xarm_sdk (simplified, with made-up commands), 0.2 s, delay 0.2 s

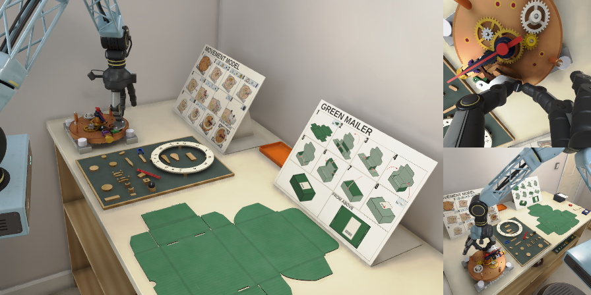R 458 566 85, 0 0 -100, 35 94 0, 13, tips 0 -18 175, 30 102 173, 0 18 178, -30 102 173. Base. Camera 290 -1028 804, 29 83 -47, 95 -31 5
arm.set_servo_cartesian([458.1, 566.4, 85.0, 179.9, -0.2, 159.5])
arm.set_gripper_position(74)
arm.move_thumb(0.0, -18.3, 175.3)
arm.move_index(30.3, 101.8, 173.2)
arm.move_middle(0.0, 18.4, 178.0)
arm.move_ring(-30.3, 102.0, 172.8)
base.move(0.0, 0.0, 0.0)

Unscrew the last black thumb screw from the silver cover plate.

arm.set_servo_cartesian([457.2, 566.7, 85.1, 179.7, -0.2, 134.4])
arm.set_gripper_position(91)
arm.move_thumb(0.0, -19.0, 175.2)
arm.move_index(30.3, 107.0, 169.6)
arm.move_middle(0.0, 20.7, 177.8)
arm.move_ring(-30.3, 107.5, 169.1)
base.move(0.1, 0.1, 0.0)
